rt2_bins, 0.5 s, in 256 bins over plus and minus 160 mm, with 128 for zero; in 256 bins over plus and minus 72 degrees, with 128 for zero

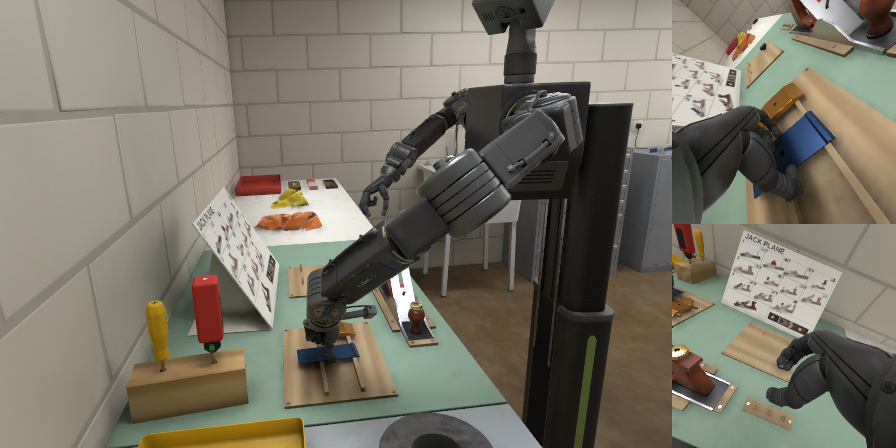R 347 -279 1029, -3 37 -93, 100 8 0, 32, tips 12 17 104, 20 62 105, 5 62 106, -8 34 56, -18 34 49. L 472 226 865, 0 0 -100, -19 98 0, 28, tips 13 -11 91, 13 -68 92, 5 -37 56, -8 -35 50, -18 -34 45. Base. Camera 421 1017 1357, 4 -96 -27, -100 -3 -3

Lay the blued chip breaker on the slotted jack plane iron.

0 128 128 128 128 128 128 151 128 128 128 128 128 128 128 128 128 128 128 128 128 128 128 128 128 141 128 128 128 213 128 126 127 129 130 128 128 128 126 128 127 126 128 126 126 128 128 128
